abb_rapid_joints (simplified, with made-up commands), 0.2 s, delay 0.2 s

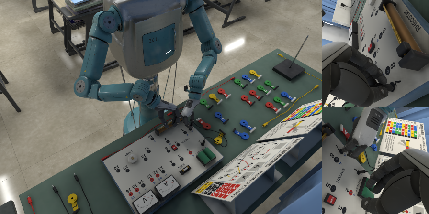R joints 31 42 -27 112 58 -67 -47, 497 -208 188, 44 -11 -89, 26 97 0, 18, tips 15 30 124, 23 63 126, 6 63 125. L joints 44 10 -67 83 27 -45 -16, 494 -67 68, 42 3 -91, -26 96 -9, 3, tips 16 -37 124, 24 -54 125, 6 -55 125. Torso joints 379. Base. Camera 954 -600 1026, -52 38 -77, 59 81 1
T_ROB_R: MoveAbsJ [30.9,42.1,-27.0,112.0,57.8,-67.0,-46.9], v10, fine, tool0;
T_ROB_R: g_MoveTo 17.9;
T_ROB_R: Set_thumb [15.4,30.5,124.3];
T_ROB_R: Set_index [23.5,63.5,125.6];
T_ROB_R: Set_middle [6.3,63.3,125.4];
T_ROB_L: MoveAbsJ [44.4,10.1,-67.0,82.5,27.4,-45.3,-16.0], v10, fine, tool0;
T_ROB_L: g_MoveTo 2.7;
T_ROB_L: Set_thumb [15.9,-36.9,123.8];
T_ROB_L: Set_index [24.2,-53.9,125.1];
T_ROB_L: Set_middle [5.9,-55.3,125.0];
Set_torso [379.1];
Set_base [0.0,0.0,0.0];

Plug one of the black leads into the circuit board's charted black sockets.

T_ROB_R: MoveAbsJ [31.1,42.1,-27.1,111.9,57.9,-67.1,-46.9], v10, fine, tool0;
T_ROB_R: g_MoveTo 18.1;
T_ROB_R: Set_thumb [15.1,30.3,124.9];
T_ROB_R: Set_index [23.5,63.4,125.6];
T_ROB_R: Set_middle [6.3,63.2,125.4];
T_ROB_L: MoveAbsJ [43.6,10.0,-67.4,80.4,27.4,-43.5,-16.6], v60, fine, tool0;
T_ROB_L: g_MoveTo 0.0;
T_ROB_L: Set_thumb [17.4,-57.3,115.7];
T_ROB_L: Set_index [21.3,-43.2,120.7];
T_ROB_L: Set_middle [5.5,-45.7,120.5];
